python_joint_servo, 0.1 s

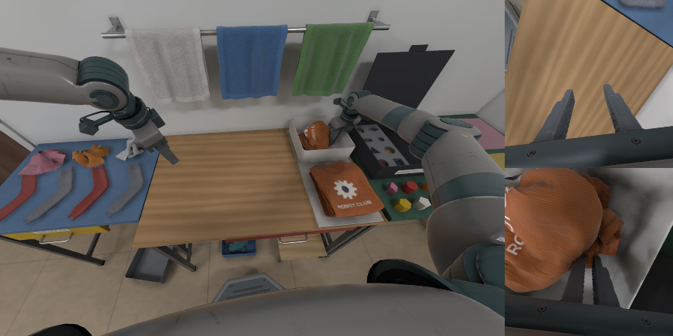R joints 70 47 -82 52 84 -69 -6, 732 -534 35, 13 2 -99, 18 -98 0, 12. L joints 118 42 -118 126 88 -65 22, 546 182 272, 23 -6 -97, 85 50 17, 51. Torso joints 748. Base. Camera 130 -13 686, 60 -10 -79, -17 -99 0
right.servo_j([1.215, 0.822, -1.426, 0.903, 1.463, -1.197, -0.109])
right.gripper.move(0.012)
left.servo_j([2.055, 0.729, -2.065, 2.192, 1.541, -1.138, 0.377])
left.gripper.move(0.051)
torso.move(0.748)
base.move(0.000, 0.000, 0.000)

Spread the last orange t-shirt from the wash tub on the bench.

right.servo_j([1.212, 0.818, -1.425, 0.893, 1.465, -1.195, -0.115])
right.gripper.move(0.006)
left.servo_j([2.055, 0.728, -2.065, 2.192, 1.542, -1.138, 0.376])
